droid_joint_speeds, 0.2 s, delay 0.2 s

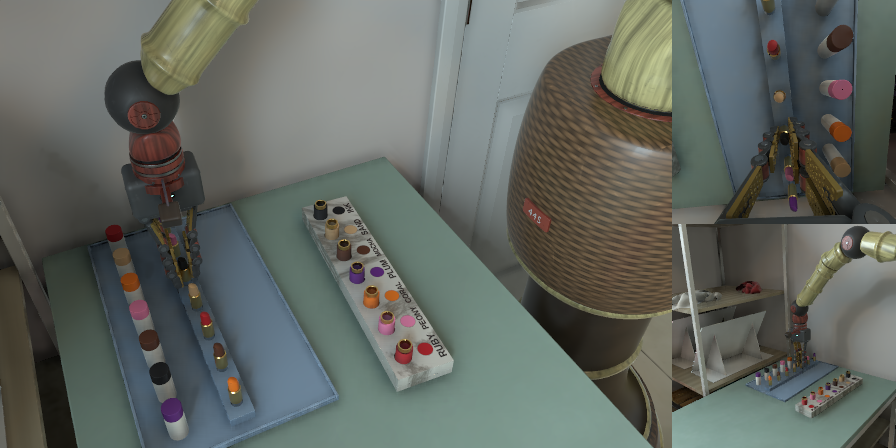R joints 9 51 19 67 0 43 84, 737 -119 832, -1 0 -100, 100 -5 0, 14. Torso joints 274. Base. Camera 799 549 1480, -31 -68 -67, -91 42 0

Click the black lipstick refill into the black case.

[0.00, -0.07, -0.01, 0.03, 0.00, 0.05, 0.00, 1.00, 0.000, 0.000, 0.000, 0.00]
